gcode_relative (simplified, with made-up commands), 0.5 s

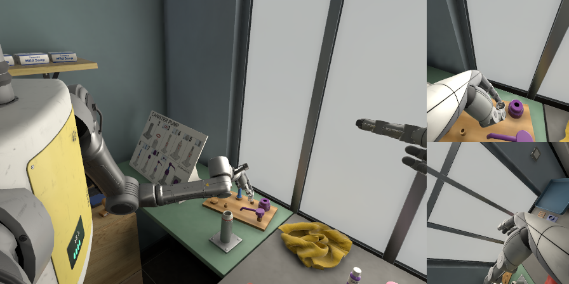R 607 -79 1451, -4 100 -9, 91 -1 -41, 104, tips 9 -10 133, 25 112 135, 7 113 135, -11 113 131. L 650 484 957, 54 -19 -82, -34 -94 0, 8, tips 16 -32 134, 17 -66 135, 7 -47 74, -11 -43 65. Base. Camera 238 -372 1598, 25 88 -41, 97 -26 4

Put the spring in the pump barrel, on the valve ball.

T1 G91 G1 X-0.3 Y0.0 Z0.1
T2 G91 G1 X-75.0 Y-54.3 Z67.1 A0.3 B0.2 C-11.3 S0.0
T2 M100 (middle) 0.1 -0.3 -4.4
T2 M100 (ring) 0.0 -2.1 -3.9
